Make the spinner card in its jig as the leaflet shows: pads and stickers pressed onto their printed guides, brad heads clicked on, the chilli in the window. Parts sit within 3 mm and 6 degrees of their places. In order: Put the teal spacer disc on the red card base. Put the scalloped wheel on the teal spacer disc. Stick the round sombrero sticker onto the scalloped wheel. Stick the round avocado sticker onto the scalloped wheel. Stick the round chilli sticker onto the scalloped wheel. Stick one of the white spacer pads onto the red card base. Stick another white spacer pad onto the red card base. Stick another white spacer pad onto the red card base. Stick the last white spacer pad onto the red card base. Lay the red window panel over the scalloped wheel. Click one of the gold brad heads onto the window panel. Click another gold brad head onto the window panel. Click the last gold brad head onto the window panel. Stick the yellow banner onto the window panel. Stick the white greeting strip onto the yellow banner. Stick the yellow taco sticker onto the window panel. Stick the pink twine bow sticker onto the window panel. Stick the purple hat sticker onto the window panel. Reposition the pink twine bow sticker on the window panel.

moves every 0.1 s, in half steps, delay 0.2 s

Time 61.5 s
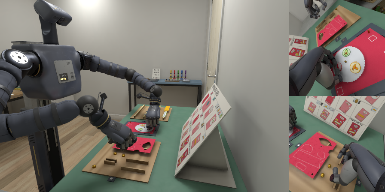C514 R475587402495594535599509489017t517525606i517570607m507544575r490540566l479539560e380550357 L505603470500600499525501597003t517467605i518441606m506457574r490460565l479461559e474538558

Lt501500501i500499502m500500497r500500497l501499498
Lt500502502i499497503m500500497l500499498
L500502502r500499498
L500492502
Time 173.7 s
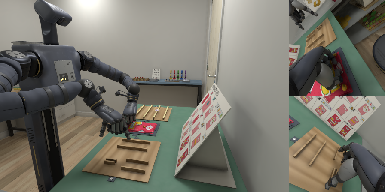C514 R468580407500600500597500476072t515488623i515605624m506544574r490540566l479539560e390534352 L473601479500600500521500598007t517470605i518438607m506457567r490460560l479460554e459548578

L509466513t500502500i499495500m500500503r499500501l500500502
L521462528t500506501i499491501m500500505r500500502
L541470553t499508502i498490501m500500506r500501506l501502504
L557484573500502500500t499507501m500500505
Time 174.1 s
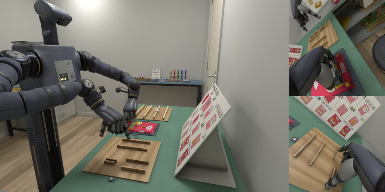C514 R468579407500600500597500476072t515488623i515605624m506544574r490540566l479539560e390533352 L474594481500600500521500598010t517472606i518436607m506456568r490459560l478459554e459545579

L568496586t499504500r500500504l500501504
L573500592498502500500i500498500l500500502
L575500596r500500501e485472530
L575500596500502500500
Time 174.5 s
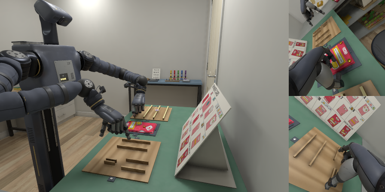C514 R468579407500600500597500476072t515488623i515605624m506544574r490540566l479539560e390533352 L487591497500600500522500598022t516479607i517427608m506456574r490460565l479461559e456539587

L575500596
L575500596500502500500
L570502590
L564506581500502500500
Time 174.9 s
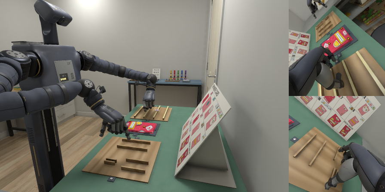C514 R468579407500600500597500476072t515488623i515605624m506544574r490540566l479539560e390533352 L501591515500600499523501597023t516480607i517427608m506456574r490460566l479461559e453535592

L552512566
L543514552
L527512536
L516510523
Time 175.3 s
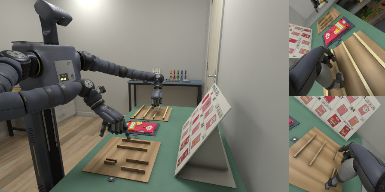C514 R468579407500600500597500476072t515488623i515605624m506544574r490540566l479539560e390533352 L515593533499600498524502597023t516480607i517427608m506456574r490460566l479461559e455535590

L507506511
hold
hold
L504498498500502500500
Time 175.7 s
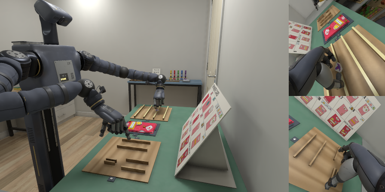C514 R468579407500600500597500476072t515488623i515605624m506544574r490540566l479539560e390533352 L519595538500600498524502597023t516480607i517427608m506456574r490460566l479461559e456536589

L508498499
L506500499
hold
hold
L500506496
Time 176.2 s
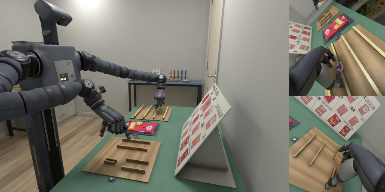C514 R468579407500600500597500476072t515488623i515605624m506544574r490540566l479539560e390533352 L520595538500600498525502597023t516480607i517427608m506456574r490460566l479461559e457536587

L499512494
L497516492
L497514492
L497512494e502498498
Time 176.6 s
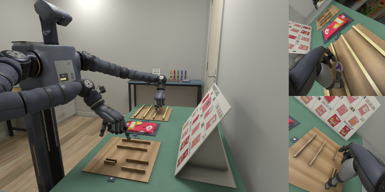C514 R468579407500600500597500476072t515488623i515605624m506544574r490540566l479539560e390533352 L520596538500600498525502597023t516480607i517427608m506456574r490460566l479461559e457537587

L498510496t501495500i501504500
L500508500t500497499i500502499
L500506500t500495499i500504499m500500498r500499498l500500498
L500504500t500501500i500501500m500500501r500499500l501500500
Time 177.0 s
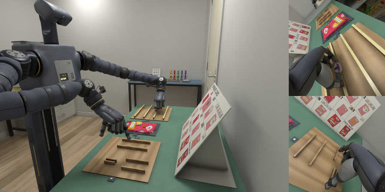C514 R468579407500600500597500476072t515488623i515605624m506544574r490540566l479539560e390533352 L520599536500600498525502597020t517478607i517428608m506456574r490460566l479461559e458537586

Lt500499500i500503500m500500499r500500499
Lt500497499i500504499m500500497r500500497l500499498
Lt500498499i500503499r500500497l500500497
Lt501496499i501504499m500500497r500500497
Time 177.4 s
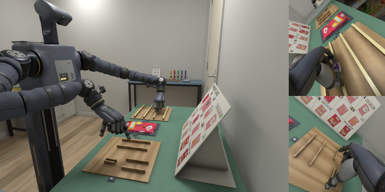C514 R468579407500600500597500476072t515488623i515605624m506544574r490540566l479539560e390533352 L520599536500600498525502597018t517477606i517431607m506456573r490459565l479461559e458537586

Lm500500497r500500497l500500498
Lm500500497l500499498
Lt500496499r500499498
Ll500499499
